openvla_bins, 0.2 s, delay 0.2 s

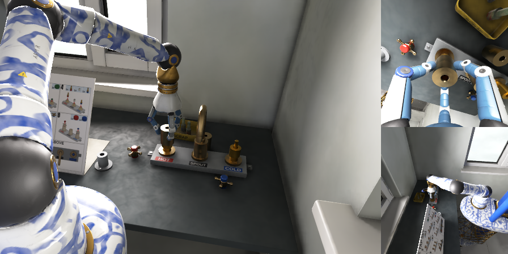R -77 17 852, -6 86 51, 98 14 -13, 40, tips 0 -28 146, 25 14 146, -24 14 146. Base. Camera 564, 6 -85 -52

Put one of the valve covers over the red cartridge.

128 135 132 128 128 128 44 128 128 128 128 128 128 128 128 128 128 128 128
